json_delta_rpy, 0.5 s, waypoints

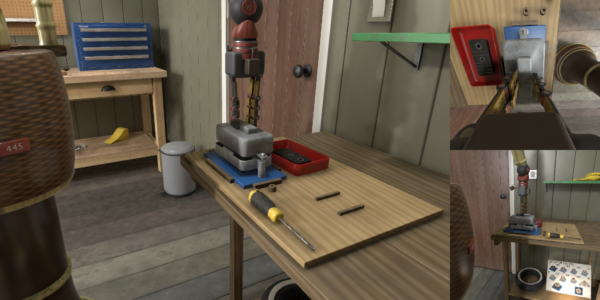R 421 492 150, 0 0 -100, -36 -93 0, 31. Base. Camera 956 -169 377, -63 69 -34, 74 67 0

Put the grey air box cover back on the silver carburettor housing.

{"arm": {"position": {"x": -1.0, "y": -6.2, "z": 0.6}, "rotation": {"roll": 0.1, "pitch": 0.1, "yaw": 0.0}, "grip": 0.17}, "base": {"forward": 0.1, "left": 0.0, "turn_left": 0.0}}
